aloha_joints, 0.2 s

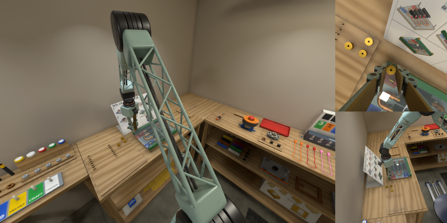R joints 14 44 99 0 37 -35, 803 -199 89, 0 0 -100, 35 -94 0, 26. Torso joints 158. Base. Camera 43 147 759, 60 -60 -53, -71 -71 0
[0.251, 0.760, 1.736, -0.005, 0.647, -0.608, 0.15, 0.158, 0.000, 0.000, 0.000]

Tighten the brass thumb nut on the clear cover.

[0.252, 0.760, 1.733, 0.000, 0.649, -0.249, 0.00, 0.158, 0.000, 0.000, 0.000]
